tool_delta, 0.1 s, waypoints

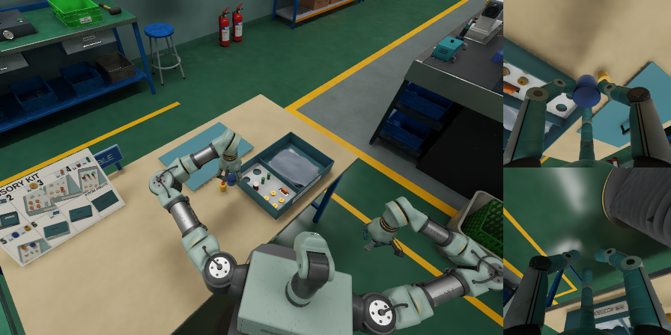R 501 913 408, 0 100 0, -97 0 24, 27, tips 0 -21 146, 19 11 147, -19 11 147. L -42 910 696, 1 100 4, -94 2 -34, 39, tips 0 26 147, 24 -14 146, -25 -15 146. Base. Camera 1062, 4 77 64, 100 -5 0

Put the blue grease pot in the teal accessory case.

R500500500500500500501t500500500i500500500m499500500 L441379512501500500485t500493498i492504497m508505497 B500500500
